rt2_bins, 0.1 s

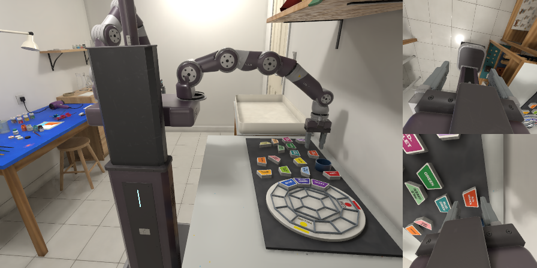R 74 -735 881, 0 1 -100, -6 -100 -1, 49. L 343 71 1023, 0 0 -100, 0 -100 0, 94. Base. Camera -909 -353 1342, 92 12 -38, 11 -99 -4

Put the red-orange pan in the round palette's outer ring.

0 127 128 128 128 128 128 123 128 128 128 128 128 128 0 128 128 128
